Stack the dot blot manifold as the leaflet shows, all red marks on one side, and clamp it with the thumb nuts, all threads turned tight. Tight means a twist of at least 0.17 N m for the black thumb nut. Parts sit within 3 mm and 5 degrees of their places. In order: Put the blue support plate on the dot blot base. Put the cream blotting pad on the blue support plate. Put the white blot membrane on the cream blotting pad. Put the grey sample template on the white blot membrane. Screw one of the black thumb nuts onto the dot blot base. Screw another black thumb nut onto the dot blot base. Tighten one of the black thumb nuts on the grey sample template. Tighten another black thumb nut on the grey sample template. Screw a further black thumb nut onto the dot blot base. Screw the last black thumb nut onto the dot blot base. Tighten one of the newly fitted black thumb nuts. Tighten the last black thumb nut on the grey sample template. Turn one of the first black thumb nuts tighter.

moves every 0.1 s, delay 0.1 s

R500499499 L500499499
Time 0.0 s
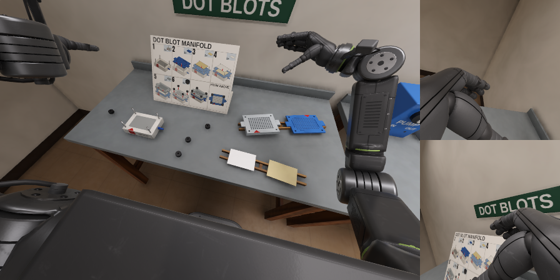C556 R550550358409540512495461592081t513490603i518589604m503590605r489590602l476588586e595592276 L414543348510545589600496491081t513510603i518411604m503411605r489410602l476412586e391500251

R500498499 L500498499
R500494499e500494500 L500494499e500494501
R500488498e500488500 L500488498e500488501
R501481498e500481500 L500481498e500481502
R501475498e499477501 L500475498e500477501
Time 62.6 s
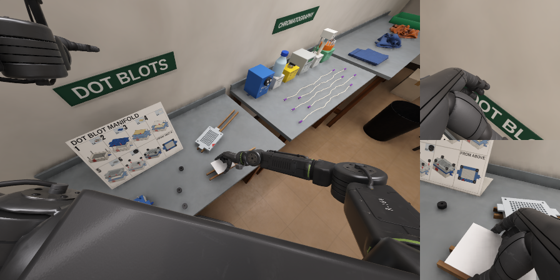C556 R512665325456585471445500584047t513501605i513583606m505536559r492535552l482534546e594588280 L414543348510545589600496491081t513510603i518411604m503410605r489410602l476412586e391500251

R500470497
R500478498
R500487498
hold
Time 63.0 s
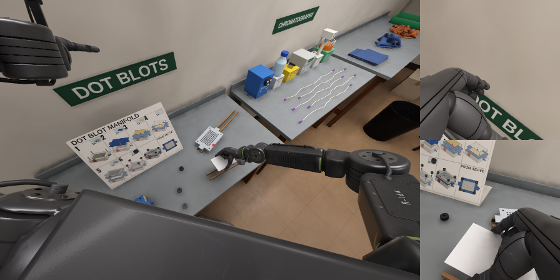C556 R512657324456585471445500584047t514501605i513583606m505536559r492535552l482534546e597581282 L414543348510545589600496491081t513510603i518411604m503410605r489410602l476412586e391500251

Rt499504500i500495501
hold
hold
B500500501
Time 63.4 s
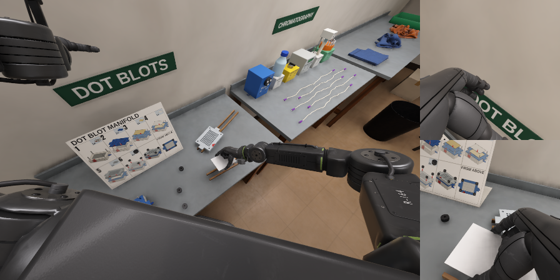C556 R512657324456585471445500583046t513500605i513582606m505536559r492535552l482534546e597580282 L414543348510545589600496491081t513510603i518411604m503410605r489410602l476412586e391500251

B499502507
B497505518
B495509533
B492513546
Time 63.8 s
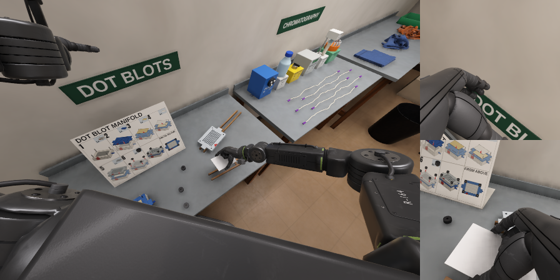C556 R512657324455584471445500583046t513500605i513582606m505536559r492535552l482534546e596580282 L413543348510545589600496491081t513510603i518411604m503410605r489410602l476412586e389500251

B490516557
B488518566
B487519573
B487521577
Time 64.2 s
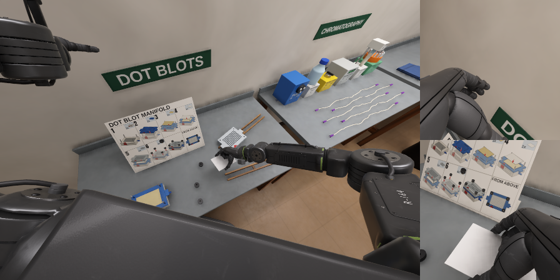C556 R512657324456585471445500583046t513500605i513582606m505536559r492535552l482534546e597580282 L414543348510545589600496491081t513510603i518411604m503410605r489410602l476412586e391500250

B486521579
B486521578
B487520575
B488518569
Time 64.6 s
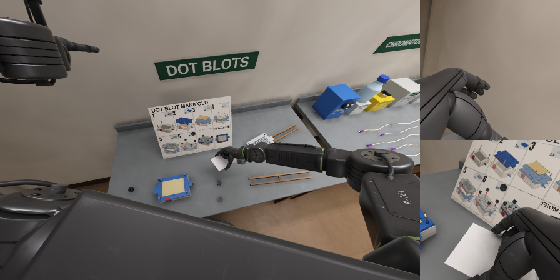C556 R512657324456585471445500583046t513500605i513582606m505536559r492535552l482534546e597580282 L414543348510545589600496491081t513510603i518411604m503410605r489410602l476412586e391500251

B490516560
R502499499 B492513549
B494510537
B496507524
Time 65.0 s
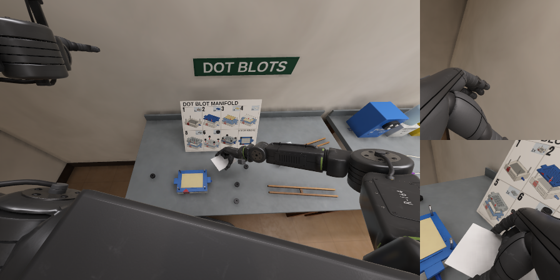C556 R513657324456585471445500583046t513500605i513582606m505536559r492535552l482534546e598581282 L414543348510545589599496491081t513510603i518411604m503410605r489410602l476412586e392500252

Rt501505500i500497500 B498503511
hold
hold
hold
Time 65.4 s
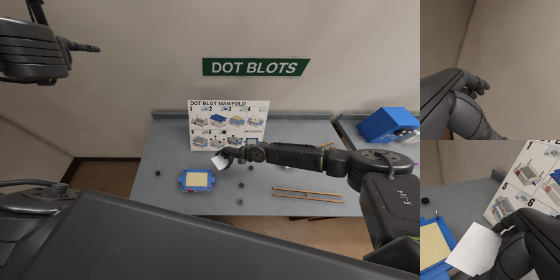C556 R512657324455585471445500584045t513501604i513582605m505536559r492535552l482534546e597581282 L414543348510545589600496491081t513510603i518411604m503410605r489410602l476412586e391500251

hold
hold
R499488498
R500474498
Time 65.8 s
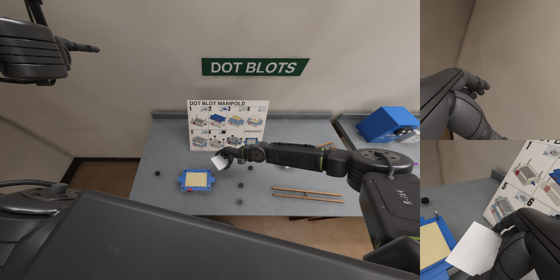C556 R512656324456585471445500583045t514502604i513582605m505536559r492535552l482534546e597580282 L414543348510545589600496491081t513510603i518411604m503410605r489410602l476412586e391500251

R500457498500502500500
R497446497500505499500
R490441493500508499500
R482442489501512499500
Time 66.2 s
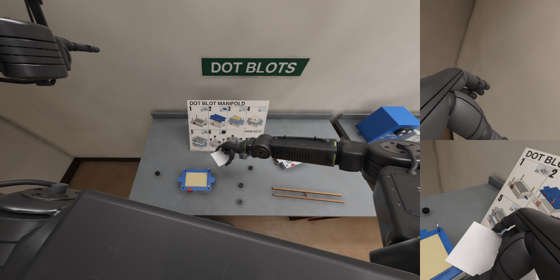C556 R511640324455585473449500586045t514502604i513582605m505536559r492535552l482534546e602571282 L414543348510545589600496491081t513510603i518411604m503410605r489410602l476412586e391500251

R470452484501516499500t499503501
R459465481501520499500
R449481478501522499500
R445495477501522500500
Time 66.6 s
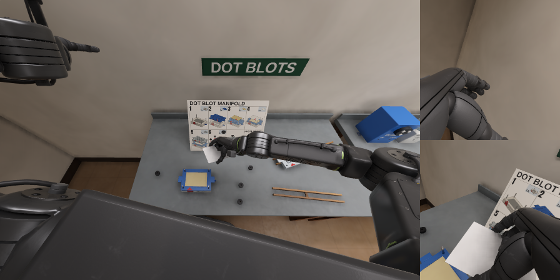C556 R498627318453586483467501594046t513501605i513582605m505536559r492535552l482534546e599580281 L414543348510545589600496491081t513510603i518411604m503410605r489410602l476412586e390500251

R447511477501522502500e449552504
R452525478501520502500
R464541482500517502500
R475552486500514502500e465543480
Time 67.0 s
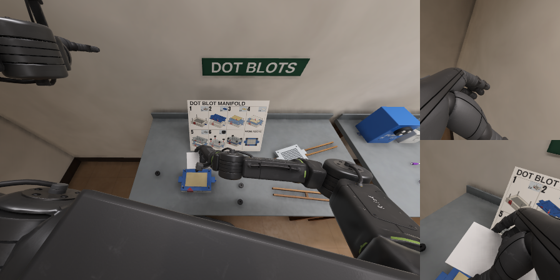C556 R482633311449586495490500600046t513501605i513582605m505536559r492535552l482534546e582598280 L414543348510545589600496491081t513510603i518411604m503410605r489410602l476412586e391500251

R486559491500510501500e476535477
R493562494501506501500e483527478
R498556496
R500548497
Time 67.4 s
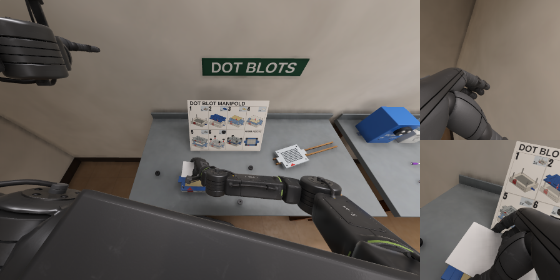C556 R477653310447585500500500600046t513501605i513582605m505536559r492535552l482534546e575608273 L414543348510545589600496491081t513510603i518411604m503410605r489410602l476412586e391500252

R501535498
R502526498
R502514499
hold
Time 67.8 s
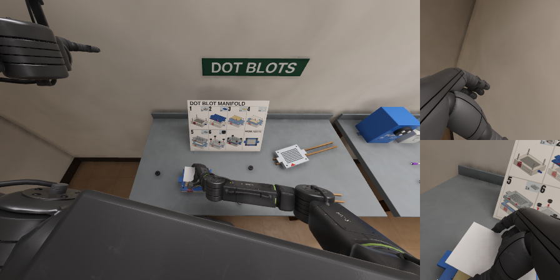C556 R478664309447585500500500600046t513501605i513582605m505536559r492535552l482534546e573612269 L414544348510545589600496491081t513510603i518411604m503410605r489410602l476412586e391500252

hold
hold
R500503498500500498500t502504500i500496501
R501506497500500497500
R501511497501500496500
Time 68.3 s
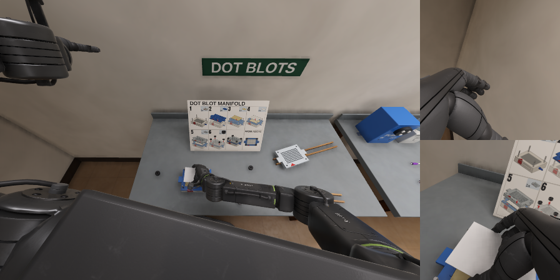C556 R478665309448586500500500600046t514501605i513582605m505536559r492535552l482534546e573612269 L414544348510545589600496491081t513510603i518411604m503410605r489410602l476412586e391500252

R501514498501500496500t500503500e494502501
R501516498
R501516498
R501515499
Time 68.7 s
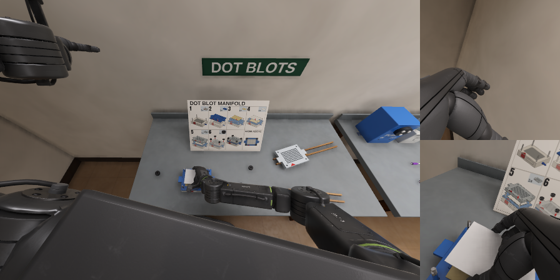C556 R478670309452587501500499600046t514501604i513582605m505536559r492535552l482534546e571613269 L414543348510545589600496491081t513510603i518411604m503410605r489410602l476412586e391500251

R500513499
R501510499t499504501
R501507499
R501505499
